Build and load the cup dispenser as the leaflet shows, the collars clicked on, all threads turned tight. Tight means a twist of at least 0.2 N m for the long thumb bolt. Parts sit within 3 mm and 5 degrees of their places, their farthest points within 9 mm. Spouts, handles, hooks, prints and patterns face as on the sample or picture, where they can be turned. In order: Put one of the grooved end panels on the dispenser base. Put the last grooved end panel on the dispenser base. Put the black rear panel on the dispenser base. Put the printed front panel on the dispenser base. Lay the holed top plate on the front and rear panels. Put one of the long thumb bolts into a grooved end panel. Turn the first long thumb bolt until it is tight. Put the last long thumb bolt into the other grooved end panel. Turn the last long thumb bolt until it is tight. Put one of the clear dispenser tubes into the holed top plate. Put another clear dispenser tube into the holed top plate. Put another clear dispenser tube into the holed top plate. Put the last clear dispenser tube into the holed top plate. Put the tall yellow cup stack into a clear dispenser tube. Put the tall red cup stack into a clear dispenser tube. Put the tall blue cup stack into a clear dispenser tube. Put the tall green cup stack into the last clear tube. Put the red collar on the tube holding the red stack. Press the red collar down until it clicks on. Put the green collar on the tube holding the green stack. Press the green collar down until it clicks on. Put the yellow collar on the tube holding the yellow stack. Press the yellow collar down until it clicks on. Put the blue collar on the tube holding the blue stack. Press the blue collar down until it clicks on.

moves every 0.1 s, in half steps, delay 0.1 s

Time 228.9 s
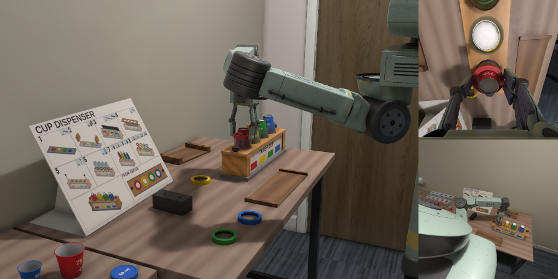C515 R525591605497600495586500450060e522534518

R500506500512500493500
R500504500
hold
hold
hold
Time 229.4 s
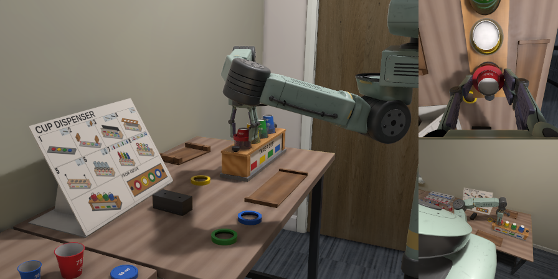C515 R525592605500600501586500450060e522537515

hold
hold
R500502500
R500504500
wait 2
R499504498500500500510
R499504498500500500506
R500502500
hold
R500492500
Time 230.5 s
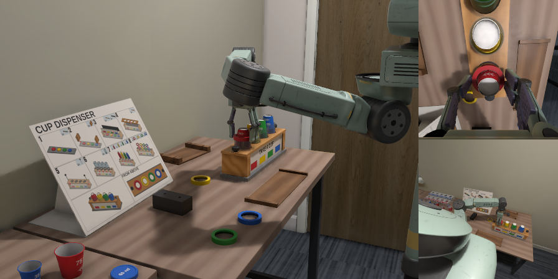C515 R525592605500600501586500450066e522537515

R500478500
R500476500
R499486498
hold
R499502498
